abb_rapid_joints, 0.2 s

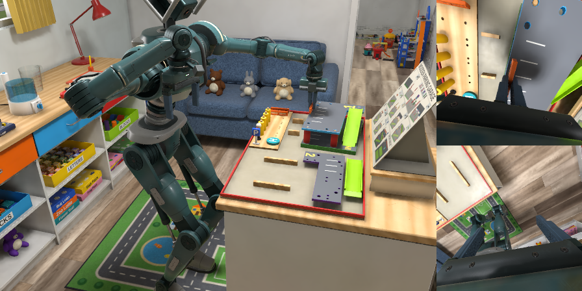R joints 139 86 -101 138 -58 112 -111, 239 -313 347, 0 -1 -100, -19 -98 1, 110. L joints 63 59 -64 90 -103 92 120, 488 363 135, 1 -1 -100, 100 5 1, 7. Torso joints 392. Base. Camera 812 -1291 800, -38 80 -46, 91 41 -3
T_ROB_R: MoveAbsJ [139.1,85.9,-101.4,138.4,-58.2,111.8,-110.6], vmax, fine, tool0;
T_ROB_R: g_MoveTo 110.0;
T_ROB_L: MoveAbsJ [63.2,58.9,-64.2,89.5,-103.4,91.7,119.9], vmax, fine, tool0;
T_ROB_L: g_MoveTo 7.3;
Set_torso [392.2];
Set_base [0.0,0.0,0.0];

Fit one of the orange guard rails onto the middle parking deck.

T_ROB_L: MoveAbsJ [62.7,58.9,-64.4,89.4,-103.8,91.1,119.6], vmax, fine, tool0;
T_ROB_L: g_MoveTo 0.2;
Set_base [-0.1,0.2,0.0];
